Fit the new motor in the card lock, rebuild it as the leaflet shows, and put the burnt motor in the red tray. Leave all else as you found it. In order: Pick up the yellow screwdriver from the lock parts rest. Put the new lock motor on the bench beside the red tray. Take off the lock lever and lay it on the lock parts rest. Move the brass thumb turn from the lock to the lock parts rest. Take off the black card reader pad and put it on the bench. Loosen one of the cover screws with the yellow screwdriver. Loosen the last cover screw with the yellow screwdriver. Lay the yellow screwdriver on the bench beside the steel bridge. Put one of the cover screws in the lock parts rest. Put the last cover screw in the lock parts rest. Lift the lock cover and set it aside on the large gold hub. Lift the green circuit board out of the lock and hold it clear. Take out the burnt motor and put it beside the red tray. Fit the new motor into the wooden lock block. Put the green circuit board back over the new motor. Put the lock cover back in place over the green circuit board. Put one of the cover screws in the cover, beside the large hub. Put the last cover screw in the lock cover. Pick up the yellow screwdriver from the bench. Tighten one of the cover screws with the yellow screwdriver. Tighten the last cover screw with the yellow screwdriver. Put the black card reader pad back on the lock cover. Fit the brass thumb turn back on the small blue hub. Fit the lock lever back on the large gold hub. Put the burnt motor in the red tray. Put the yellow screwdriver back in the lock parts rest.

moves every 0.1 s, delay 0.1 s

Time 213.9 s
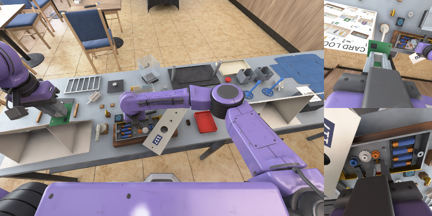C557 R469653320500600501402500481019e550579308 L410594305500600501598500519023e366568240 E500557

R501498499499500500500
R500501499
R500505499
R500506500
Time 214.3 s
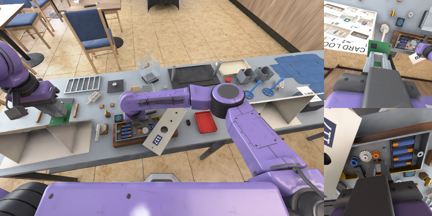C557 R469652319500600500402500481019e550578307 L410594305500600501598500519023e366568239 E500557

hold
hold
hold
hold
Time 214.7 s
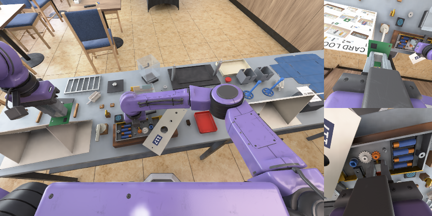C557 R469654320500600500402500481019e550579307 L410594305500600501598500519023e366568239 E500557

R500500499500500500515 L505506500
R500500499500500500509 L510514502
L519526503
L527536505
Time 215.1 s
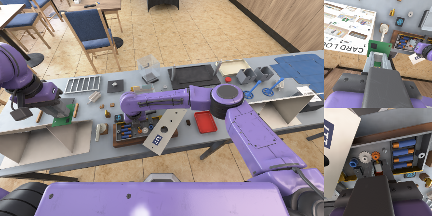C557 R469654319500600500402500481028e550579307 L413598305500600500598500519023e366568240 E500557

L534544505
R500499500 L538549506
R500492500e502501500 L540552506
R501483501e504496501 L540552506
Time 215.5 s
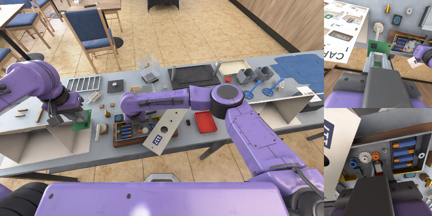C557 R469654319500600500402500481028e550579307 L423611307499600500598501519023e367566244 E500557

R505475503e507488503 L539550506e509492537
R512470506e513483504 L536546505e511494537
R529474514e528484505 L530537504e509497531
R545480521e541487504 L522528503
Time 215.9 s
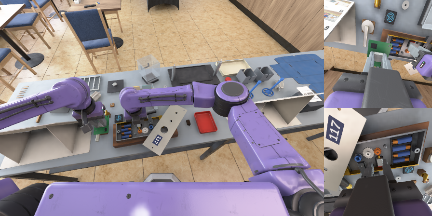C557 R471646320500600500402500481028e552576308 L434627309499600500598501519023e369562255 E500557

R558485528e554491501 L513516502
R564488530e556493498 L507508501
R566488531e557494494
R567489531e554496491
